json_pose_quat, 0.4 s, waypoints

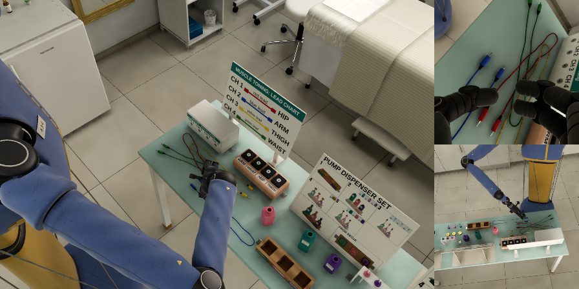R 647 -91 917, 6 58 -81, 57 65 51, 21, tips 0 -22 159, 15 21 160, -15 21 160. Base. Camera 344 -920 2337, 24 55 -80, 92 -39 0
{"arm": {"position": [0.647, -0.091, 0.917], "rotation": [0.067, -0.293, -0.905, -0.301], "gripper": 0.021, "thumb": [0.000, -0.022, 0.159], "index": [0.015, 0.021, 0.160], "middle": [-0.015, 0.021, 0.160]}, "base": [0.000, 0.000, 0.000]}

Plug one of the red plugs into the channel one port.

{"arm": {"position": [0.640, -0.076, 0.906], "rotation": [0.087, -0.377, -0.904, -0.183], "thumb": [0.000, -0.023, 0.158]}, "base": [0.000, 0.000, -0.001]}
